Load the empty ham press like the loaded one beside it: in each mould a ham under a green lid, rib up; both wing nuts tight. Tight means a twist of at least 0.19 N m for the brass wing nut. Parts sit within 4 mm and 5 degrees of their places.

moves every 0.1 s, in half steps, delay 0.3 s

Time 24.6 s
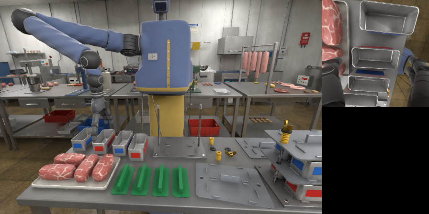C518 R422597445500600499502501600152t500399671i515600673m485600673e334458479

R503496502
R504500501
R509518502e492534501
R513534500e488558499
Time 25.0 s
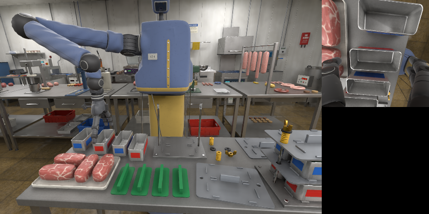C518 R422599445500600499502501600152t500398670i515600673m485600673e333463479

R509542502500502500500
R504534501
R503520502
hold
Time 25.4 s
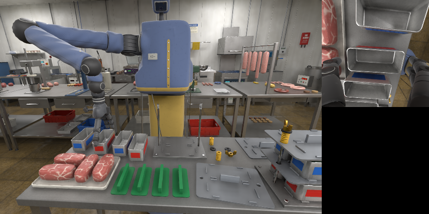C518 R423605445500600499503501600152t500398670i515600673m485600673e333471477

hold
hold
Rt500508505i500491505m500491505
Rt500512506i500488505m500488505
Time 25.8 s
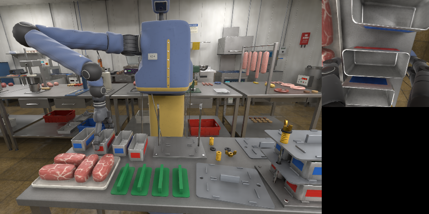C518 R423608445500600499503501600152t500398670i515600673m485600673e333473477

Rt500511505i500488505m500488505
Rt500509502i500495501m500501500
Rt500498499i500494502m500494502
Rt500505503i500488505m500486505
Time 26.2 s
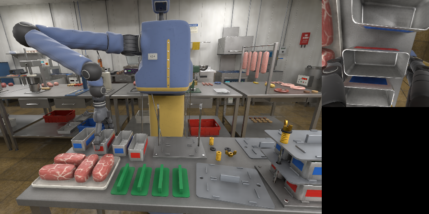C518 R423608445500600499503501600152t500407675i515592676m485592676e333473477

Rt500514506i500481507m500478507
Rt500521507i500481505
Rt500527509i500479504m500480504
Ri500481503
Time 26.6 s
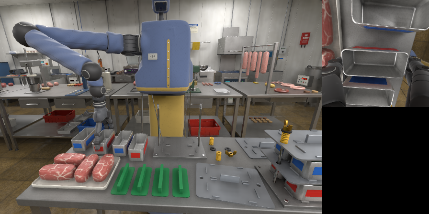C518 R423608445500600499503501600152t500405675i515587678m485587678e333473477

Rt500525508
Ri500481504
hold
R504482501
R504456498
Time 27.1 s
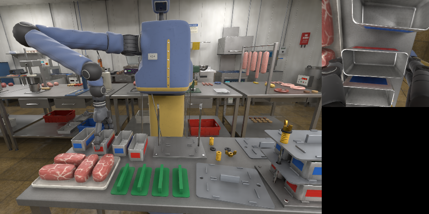C518 R423608445500600498503502600152t500406675i515586677m485586678e333473477

R506426492500494500500
R511400486500486500500e496442519
R517394470501480498500e508434509
R527404450501474498500e522440491
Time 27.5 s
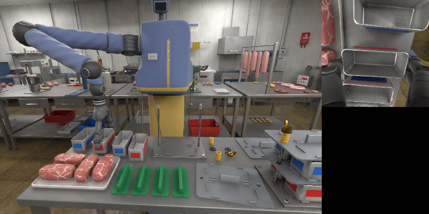C518 R423605445500600498503502600152t500407675i515586677m485587678e333471478

R541426431501470498500e533456469
R555452422501468498500e549470447
R572472419500466500500e562478429
R585482429498464499500e570484425
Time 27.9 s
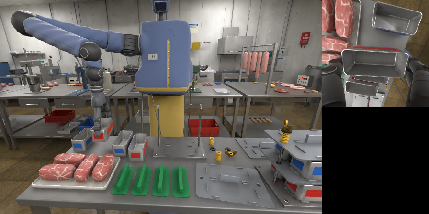C518 R427583437501600499487502599152t500407675i515587677m485587678e337456476

R594486437500462497500e575492426
R593490445500460497500e573494432
R592494449500460497500e575494436
R594496450500462497500e579498437
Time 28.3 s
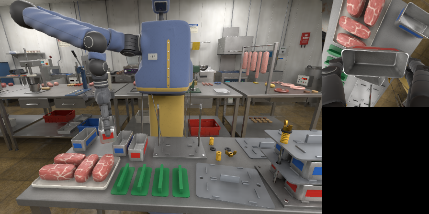C518 R443578420502600500461501592152t500407675i515587677m485587678e352452460

R596498454500462497500e582502439
R597502460500462497500e582502443
R598504468500462497500e584504447
R602506476500462497500e587506450
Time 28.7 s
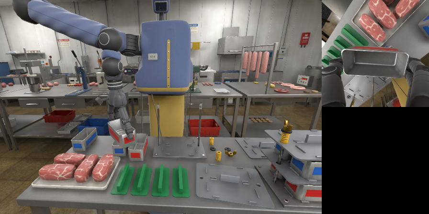C518 R460578410503600502439501579152t500407675i515587677m485587678e366451449

R606510488500462497500e590510452
R608516502500462497500e589510457
R603522522500462497500
R599528541501464498500t500525508m500481504
